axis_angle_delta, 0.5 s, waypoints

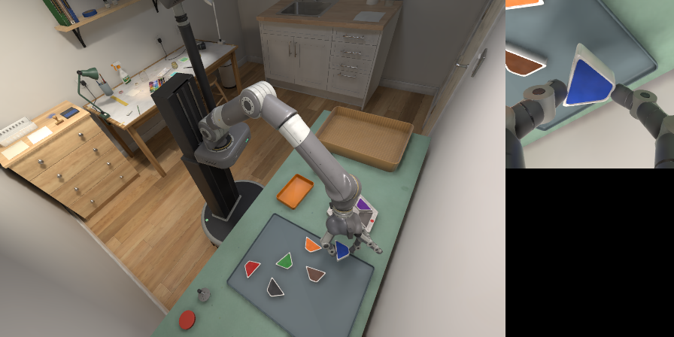R 743 -292 116, 20 -30 -93, 85 52 1, 44, tips 0 -35 176, 30 106 170, 0 32 178, -30 114 166. Base. Camera 693 -658 987, -38 53 -76, 89 42 -15

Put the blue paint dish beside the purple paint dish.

position: -0.8 8.7 0.9; rotation: 0.00 0.01 -1.00 33.3; gripper: 2.9; thumb: 0.0 0.4 -0.1; index: 0.0 -0.1 0.1; middle: 0.0 -0.5 -0.1; ring: 0.0 -0.7 0.4
base: 0.0 0.0 0.0
